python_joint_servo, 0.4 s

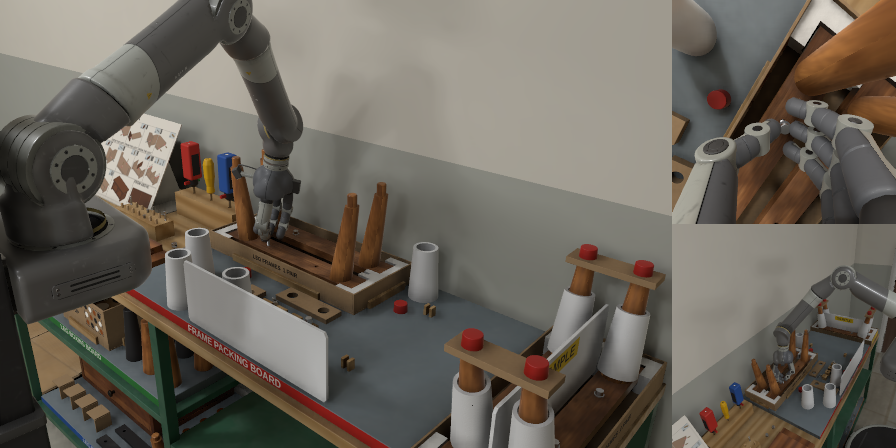R joints -11 56 16 86 -16 45 -24, 619 282 886, -5 18 -98, 81 58 6, 9, tips 0 -16 176, 30 10 177, 0 16 179, -30 10 177. Torso joints 857. Base. Camera -206 -923 1515, 60 70 -39, 75 -66 0
arm.servo_j([-0.194, 0.974, 0.280, 1.499, -0.279, 0.785, -0.424])
arm.gripper.move(0.009)
arm.move_thumb(0.000, -0.016, 0.176)
arm.move_index(0.030, 0.010, 0.177)
arm.move_middle(0.000, 0.016, 0.179)
arm.move_ring(-0.030, 0.010, 0.177)
torso.move(0.857)
base.move(0.000, 0.000, 0.000)

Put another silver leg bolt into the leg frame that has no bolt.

arm.servo_j([-0.196, 0.993, 0.277, 1.493, -0.278, 0.769, -0.420])
arm.gripper.move(0.011)
arm.move_thumb(0.000, -0.017, 0.176)
arm.move_index(0.030, 0.012, 0.177)
arm.move_middle(0.000, 0.018, 0.179)
arm.move_ring(-0.030, 0.012, 0.177)
